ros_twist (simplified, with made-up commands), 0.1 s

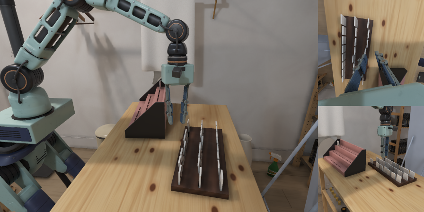R 603 -16 176, 0 -10 -99, -95 -32 3, 31. Base. Camera 647 -647 482, -15 91 -38, 99 15 -3

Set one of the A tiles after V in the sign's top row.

twist: {linear: {x: 0.059, y: -0.190, z: -0.114}, angular: {x: -0.10, y: -0.12, z: -0.86}}
gripper: {position: 0.031}
cmd_vel: {linear: {x: 0.000, y: 0.000}, angular: {z: 0.00}}
